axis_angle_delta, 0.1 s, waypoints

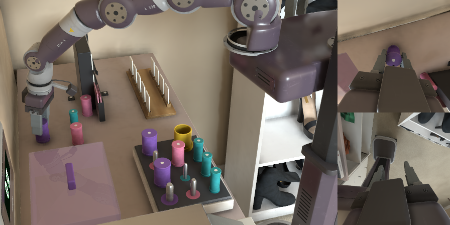R 259 -114 1076, -1 0 -100, 34 -94 0, 56. L 381 661 831, 7 11 -99, 82 -57 -1, 41. Base. Camera -773 819 1616, 75 -37 -56, -44 -90 0

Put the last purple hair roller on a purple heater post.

right position: -0.1 0.0 0.0; rotation: -0.86 0.49 0.13 0.2
left position: -0.8 -0.4 5.1; rotation: 0.71 -0.70 -0.03 0.2; gripper: 3.1
base: 0.0 0.0 0.0
